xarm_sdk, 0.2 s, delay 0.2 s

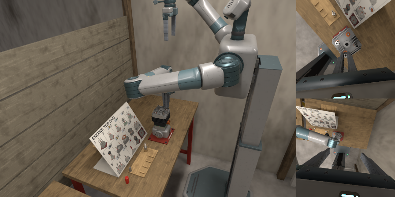R 438 -61 705, 0 0 -100, 0 -100 0, 128. L 435 42 252, 0 0 -100, 88 -48 0, 13. Base. Camera 50 1110 977, 38 -78 -50, -91 -40 -6
right.set_servo_cartesian([438.3, -60.9, 705.0, 180.0, 0.1, 0.0])
right.set_gripper_position(850)
left.set_servo_cartesian([435.5, 41.7, 251.9, 179.8, -0.1, 61.2])
left.set_gripper_position(87)
base.move(0.0, 0.0, 0.0)

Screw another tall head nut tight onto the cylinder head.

right.set_servo_cartesian([438.4, -60.8, 705.0, 180.0, 0.1, 0.0])
left.set_servo_cartesian([435.0, 41.8, 241.0, 179.9, -0.1, 59.2])
left.set_gripper_position(1)
